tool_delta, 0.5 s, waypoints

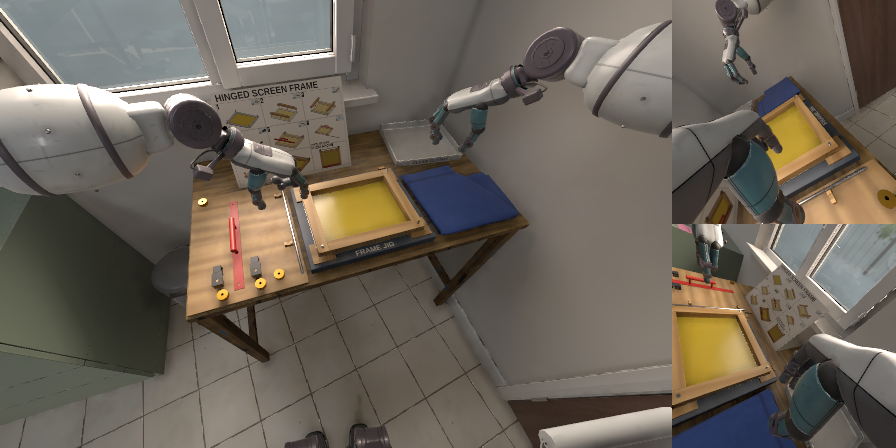R 314 417 590, 0 100 -1, -82 1 57, 50, tips 22 23 153, 30 93 155, 6 93 154. L -133 467 424, 1 100 1, -95 2 -31, 59, tips 21 -4 153, 21 -112 154, 8 -55 93. Base. Head -8 54. Camera 641, 0 80 59, 100 0 0

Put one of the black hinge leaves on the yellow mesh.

R500500500500500500501i500500500m500501500 L551600542499500500473t500481500i500519500m500500500 B500500500 E500500
